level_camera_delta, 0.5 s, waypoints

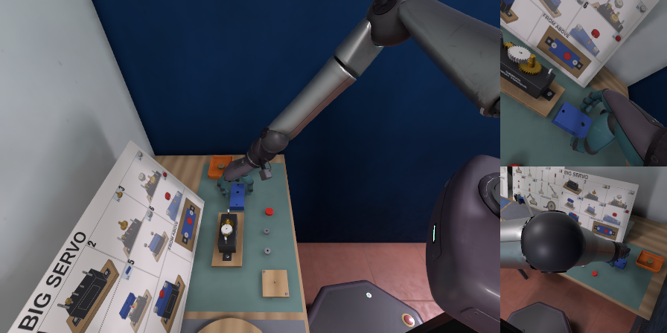R -57 584 495, -1 100 0, -100 -1 0, 59, tips 15 10 124, 24 83 125, 7 84 125, -10 40 66, -22 39 60. Base. Camera 616, -2 69 73, 100 3 0

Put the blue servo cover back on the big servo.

R500515500500500500501t500500500i500500500m500501500r500500500l500500499 B500500500
